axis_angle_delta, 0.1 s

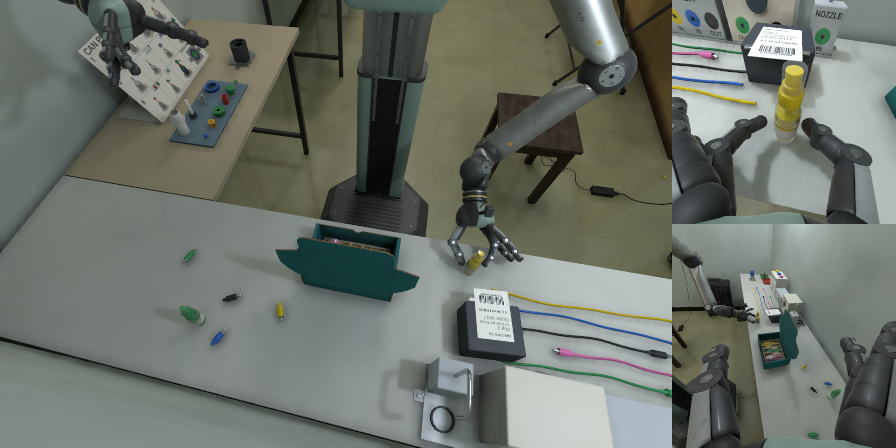R 465 -351 504, 33 89 -30, 94 -27 23, 126, tips 0 -76 145, 23 103 129, 0 74 147, -23 103 129. L 516 305 45, 89 13 -43, 14 -99 -1, 39, tips 0 30 145, 23 -102 130, 0 -27 146, -23 -101 131. Base. Camera 939 74 837, -49 -15 -86, -22 97 -4

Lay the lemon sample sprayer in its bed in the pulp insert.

right position: 0.0 0.0 0.0; rotation: -0.70 -0.70 0.11 0.1; thumb: 0.0 0.0 0.0; index: 0.0 0.0 0.0; ring: 0.0 0.0 0.0
left position: 0.6 0.0 -0.3; rotation: 0.13 0.73 0.68 0.2; gripper: 4.3; thumb: 0.0 0.1 0.0; index: 0.0 -0.1 -0.1; middle: 0.0 -0.2 0.0; ring: 0.0 -0.2 -0.2
base: 0.0 0.0 0.0
